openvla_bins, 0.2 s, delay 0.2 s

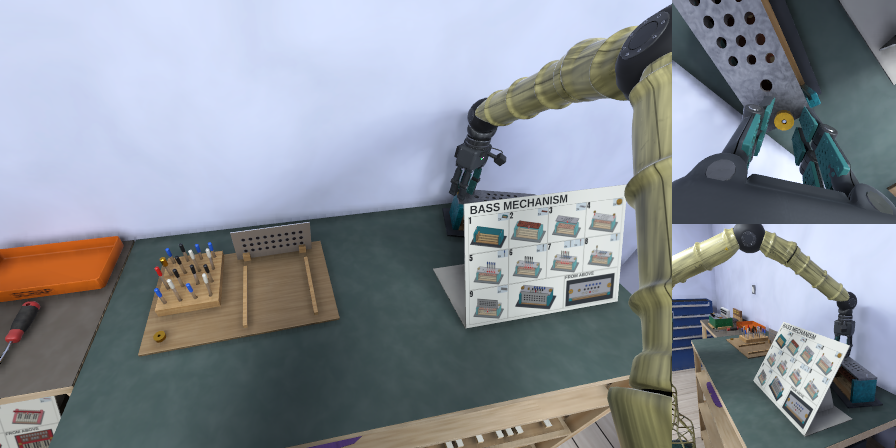R 390 -108 982, 0 76 65, -79 40 -47, 36. Base. Head -5 41. Camera 693, 0 -76 -65

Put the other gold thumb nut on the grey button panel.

114 122 113 128 118 120 82 128 128 128 128 128
